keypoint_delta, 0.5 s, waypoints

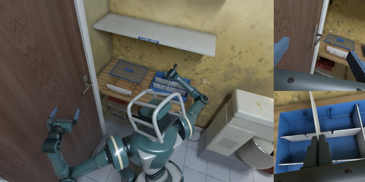R 342 912 1053, 17 73 67, 97 0 -24, 2. L -346 723 514, 2 7 100, 100 5 -2, 110. Base. Camera 1066, 4 73 69, 100 -5 0

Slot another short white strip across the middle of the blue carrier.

R522518504519500496510500495 B500500500
